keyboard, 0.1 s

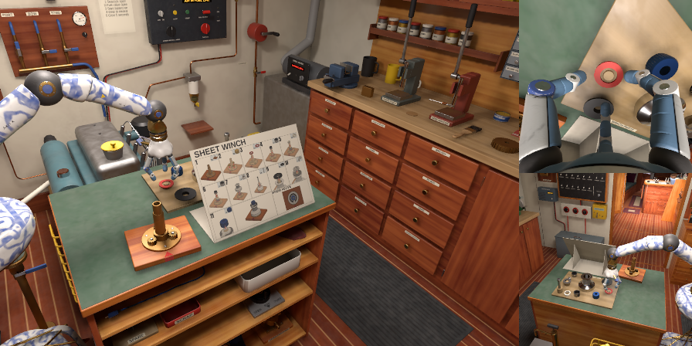R -334 719 1134, 1 100 1, 79 -1 61, 63, tips 0 -40 147, 34 20 147, -34 20 147. Base. Camera 793, 2 53 85, 100 -3 0

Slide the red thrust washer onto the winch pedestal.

> d1 f5 w1
